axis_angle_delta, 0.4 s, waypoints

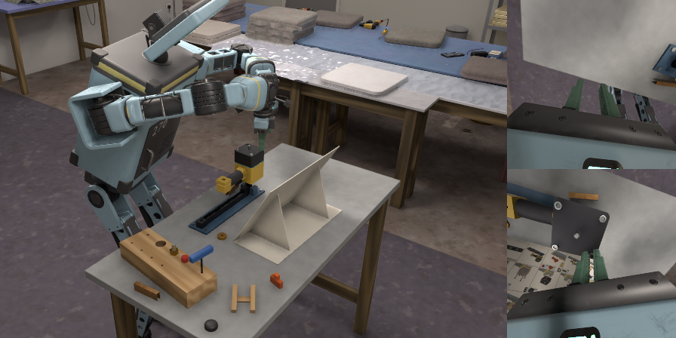R 427 105 199, 1 1 -100, -24 97 1, 9. L 361 339 146, 1 0 -100, -16 -99 0, 29. Base. Camera 998 -1499 1042, -31 82 -48, 93 36 2

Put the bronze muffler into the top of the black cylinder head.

right position: 0.0 -0.2 0.0; rotation: 0.00 0.01 -1.00 49.8; gripper: 0.0
left position: 0.0 0.0 0.0
base: 0.0 0.0 0.0
